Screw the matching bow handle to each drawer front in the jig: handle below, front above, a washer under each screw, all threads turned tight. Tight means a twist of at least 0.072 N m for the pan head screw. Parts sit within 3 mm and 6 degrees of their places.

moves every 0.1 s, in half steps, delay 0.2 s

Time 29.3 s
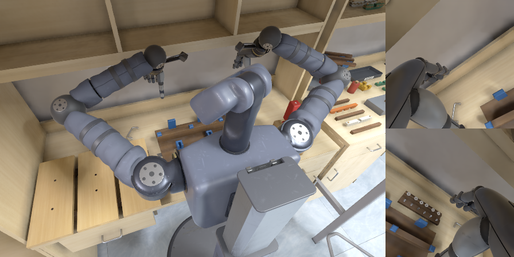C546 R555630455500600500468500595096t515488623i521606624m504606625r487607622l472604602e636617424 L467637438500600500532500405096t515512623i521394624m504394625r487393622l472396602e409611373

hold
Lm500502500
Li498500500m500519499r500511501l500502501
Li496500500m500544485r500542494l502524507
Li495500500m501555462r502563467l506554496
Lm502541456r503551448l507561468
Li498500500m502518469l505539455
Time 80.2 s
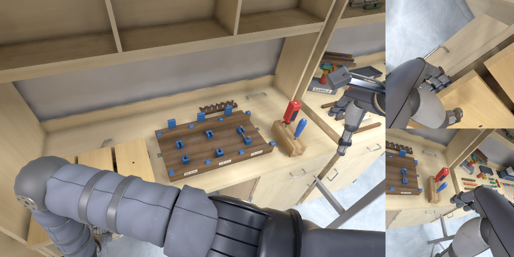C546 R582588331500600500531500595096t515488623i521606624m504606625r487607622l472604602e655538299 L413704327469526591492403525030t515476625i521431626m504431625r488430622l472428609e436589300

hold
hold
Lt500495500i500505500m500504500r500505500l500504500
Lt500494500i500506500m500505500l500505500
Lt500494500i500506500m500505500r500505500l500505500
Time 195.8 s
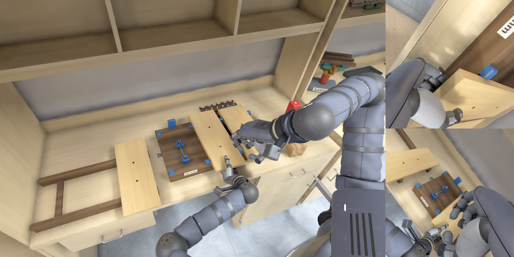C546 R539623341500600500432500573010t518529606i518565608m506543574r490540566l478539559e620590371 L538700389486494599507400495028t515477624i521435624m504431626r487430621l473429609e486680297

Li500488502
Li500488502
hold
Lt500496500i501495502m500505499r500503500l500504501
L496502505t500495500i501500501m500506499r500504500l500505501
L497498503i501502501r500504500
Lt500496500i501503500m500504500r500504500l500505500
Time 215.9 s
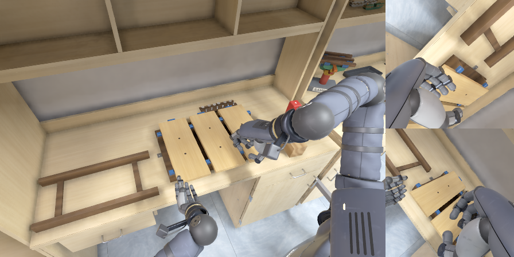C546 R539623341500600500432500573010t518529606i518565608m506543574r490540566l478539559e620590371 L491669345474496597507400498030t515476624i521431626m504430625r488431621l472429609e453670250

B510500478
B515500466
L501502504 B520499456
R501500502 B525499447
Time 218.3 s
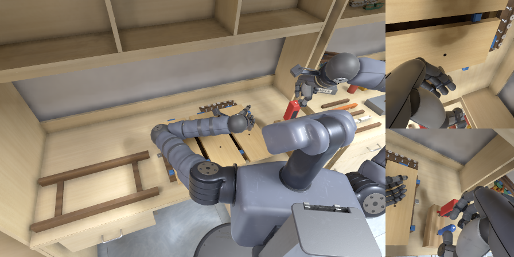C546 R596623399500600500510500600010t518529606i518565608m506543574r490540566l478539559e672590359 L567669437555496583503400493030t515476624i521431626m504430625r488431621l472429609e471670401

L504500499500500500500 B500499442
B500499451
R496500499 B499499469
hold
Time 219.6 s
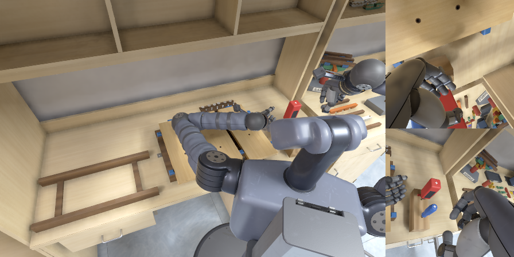C546 R613623391500600500529500596010t518529606i518565608m506543574r490540566l478539559e680590337 L592669435570496571502400493031t515476624i521430626m504431625r488431621l472429609e491670419

Lt501525497i496478496m501511466r502520454l505529458
Lm501503480r501505468l501513461
Lm501501490r500498484l500501477
Lr500499495l500499494
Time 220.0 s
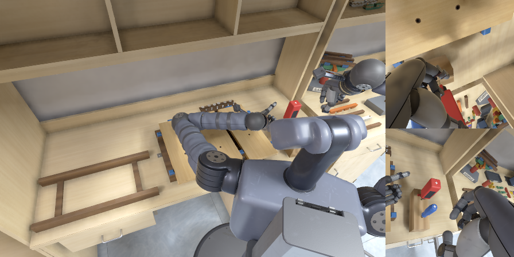C546 R613623391500600500529500596010t518529606i518565608m506543574r490540566l478539559e680590337 L592669435570496571502400493067t515509624i516397625m506456582r490461576l479463575e491670419

Lm500500496l501500498
Lt500499500i500502500r500501498l501500498
L500482500t500491501i500510501
L500456500t499485501i499512501
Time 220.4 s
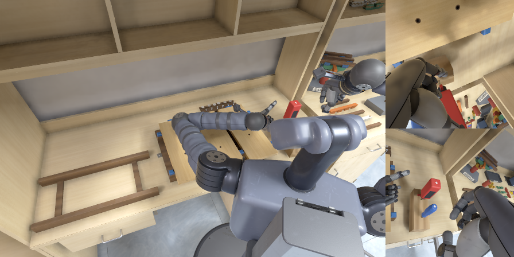C546 R613623391500600500529500596010t518529606i518565608m506543574r490540566l478539559e680590337 L592669435570496571502400493070t515512623i516396624m506457575r490459568l478461562e491670419

L500430500t500486498i500510499
L501414498t500488493i500509491
L501404498t500488484i500511484
L500404500t501490485i501511484
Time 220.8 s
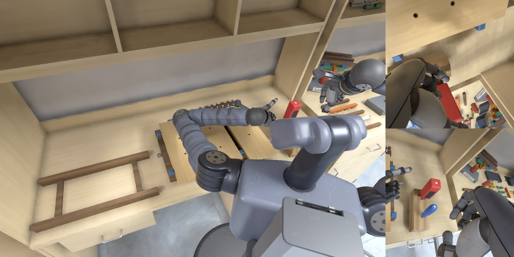C546 R613623391500600500529500596010t518529606i518565608m506543574r490540566l478539559e680590337 L592659435570496571502400493047t515496623i515410625m506457574r490460566l479461560e494662422

L502418501t501489489i501510490
L502436501t501489496i501510497
L500460500t501490499i501511500
Lt500497499i500502499
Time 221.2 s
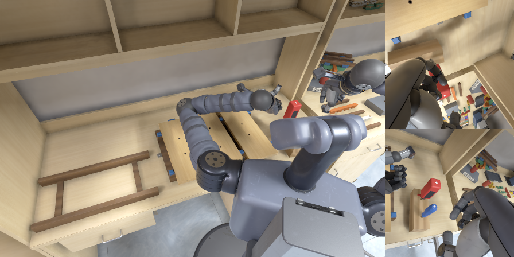C546 R613623391500600500529500596010t518529606i518565608m506543574r490540566l478539559e680590337 L592640435570496571502400493026t516482607i516425608m506457574r490460566l479461560e498651424

Lt499504500i500500499
Lt500498500i500503500
L500500500t500498499i501507498m500500499r500500499l500499499
L500500500t500498500i500502501m500499500r500499500l500499500
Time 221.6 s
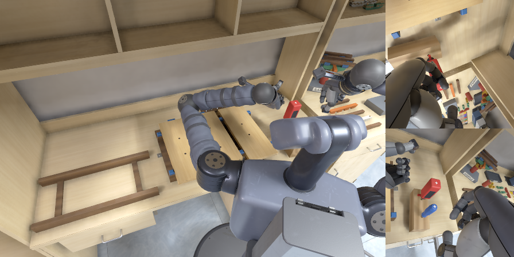C546 R613623391500600500529500596010t518529606i518565608m506543574r490540566l478539559e680590337 L592637435570496571502400493018t517477606i517430607m506457574r490460566l479461560e499649424

L499504504496498499500t501496500i500501501
L497512516488492497500t501494498i501505498m500500499r500500499l500500499
L493524531479486494500t502486495i503514493m500500497r500500497l500500497e495502496
L489536547465478492500t500499500i500502500m500500501r500501500l500501500e485496496
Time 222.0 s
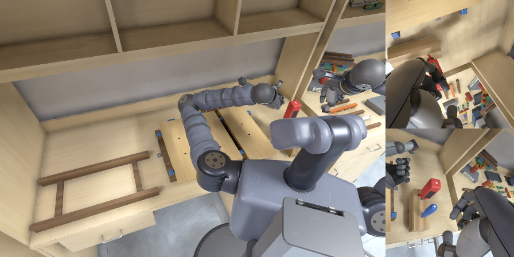C546 R613623391500600500529500596010t518529606i518565608m506543574r490540566l478539559e680590337 L592637435570497571502400494014t517475606i517434608m506456574r490459566l479461560e499650424

Re500500500 L480548561453468489500i499494503m500500502r500500501l500500501e477494493
Re500500500 L471560573444456484500m500500502r500500502e473496492
L459572582438446478500i499496501e467496491
L448578587433436474500e464496489
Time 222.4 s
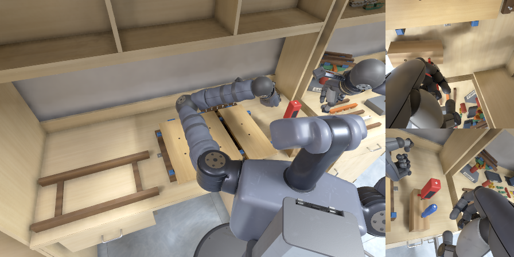C546 R613623391500600500529500596010t518529606i518565608m506543574r490540566l478539559e680590337 L588647447555515583492403522008t517469606i518437607m506456574r490460566l478461559e494649423

L433582589429426471500l501500500e464498487
L420580587428416469500e460496486
L409580584429408465500e459496484
L401574582431404463500e459498482
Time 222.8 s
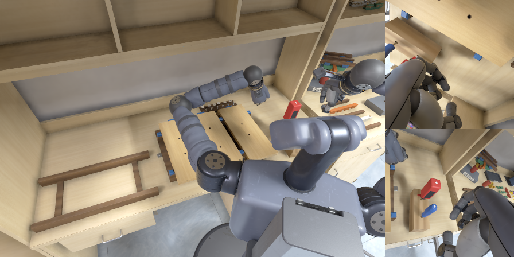C546 R613623391500600500529500596010t518529606i518565608m506543574r490540566l478539559e679591337 L577662463523546586461423551010t517471606i517435608m506456574r490460566l478461559e489649421

L395568576436400463500e459500482
L390558570442400462500e460500480
L389548566450404463500e462500481
L393538560458410465500e466498482
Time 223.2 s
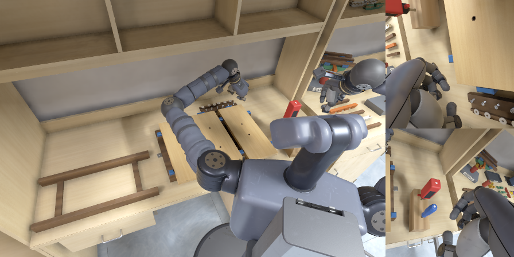C546 R613623391500600500529500596010t518529606i518565608m506543574r490540566l478539559e680590337 L555680480489583555413465534010t517471606i517435608m506456574r490460566l479461559e481648418

L398530551463416469500e470498483
L408522544470428473500e475500484
L423516536479442479500e479500488
L440510526486456483500e484500491
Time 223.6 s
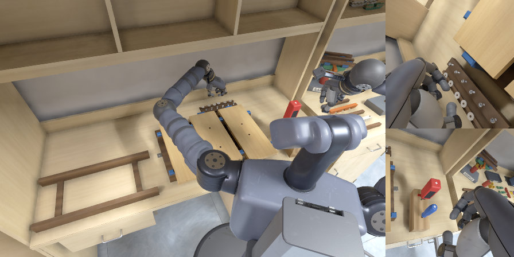C546 R613623391500600500529500596010t518529606i518565608m506543574r490540566l478539559e680590337 L532689491489598515403493476010t517471606i517435608m506456574r490460566l479461559e474648414

L462504516493472490500e489500495
L482502505497488495500e494500498
hold
hold
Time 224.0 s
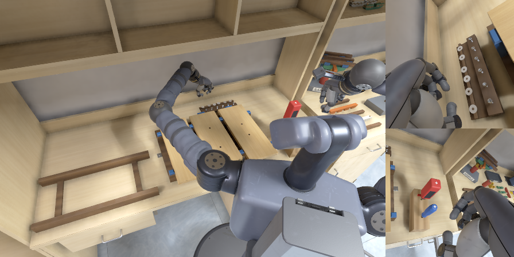C546 R613623391500600500529500596010t518529606i518565608m506543574r490540566l478539559e680590337 L519692496500600500416500445010t517471606i517435608m506456574r490460566l479461559e471648411

L502500501
hold
L500506500
L500532500
L500560500
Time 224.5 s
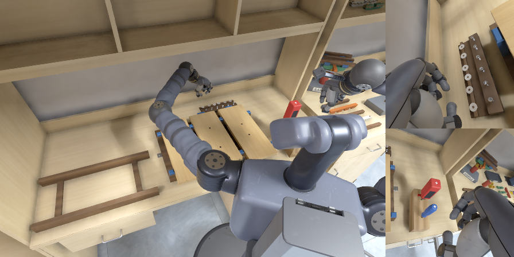C546 R613623391500600500529500596010t518529606i518565608m506543574r490540566l478539559e680590337 L519692496500600500417500444010t517471606i517435608m506456574r490460566l479461559e470648411

L500572500
L500562500
L501536498
hold
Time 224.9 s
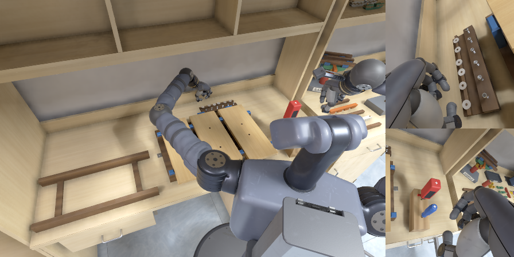C546 R613623391500600500529500596010t518529606i518565608m506543574r490540566l478539559e680590337 L519703496500600500417500444010t517471606i517435608m506456574r490460566l479461559e470653411

L500498500
hold
L500502500
L497514497499498502500
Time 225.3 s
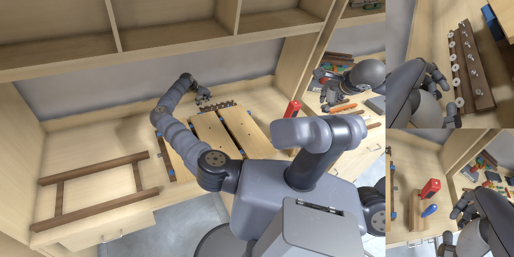C546 R613623391500600500529500596010t518529606i518565608m506543574r490540566l478539559e680590337 L519707496500600500417500444010t517471606i517435608m506456574r490460566l479461559e471655411

L495526496
L495526496
L499522498e500504500
L500518500
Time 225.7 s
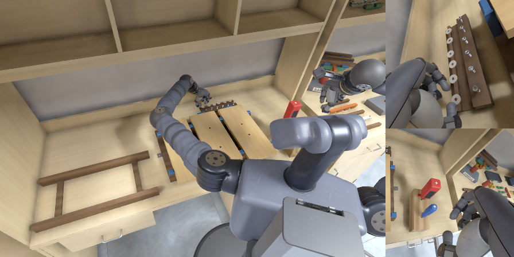C546 R613623391500600500529500596010t518529606i518565608m506543574r490540566l478539559e680590337 L518711496499600500417499444010t517471606i517435608m506456574r490460566l479461559e470656411

L500514500
L500508500
hold
hold
